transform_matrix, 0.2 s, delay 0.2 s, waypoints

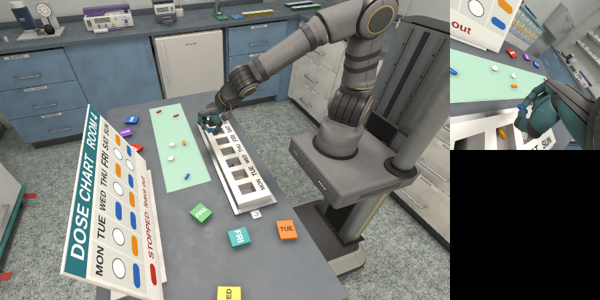R 474 -109 69, 0 0 -100, 68 -73 0, 0, tips 15 29 90, 16 45 91, 6 36 54. Base. Camera 607 486 536, -22 -71 -67, -95 31 -2
matrix: 0.730 0.683 0.003 0.474 0.683 -0.730 0.003 -0.109 0.004 0.000 -1.000 0.069; gripper: 0.000; thumb: 0.015 0.029 0.090; index: 0.016 0.045 0.091; middle: 0.006 0.036 0.054
base: 0.000 0.000 0.000

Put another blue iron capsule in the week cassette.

matrix: 0.768 0.641 0.004 0.429 0.641 -0.768 0.003 -0.089 0.005 0.000 -1.000 0.034; gripper: 0.001; thumb: 0.016 0.034 0.087; index: 0.017 0.039 0.088; middle: 0.005 0.036 0.054
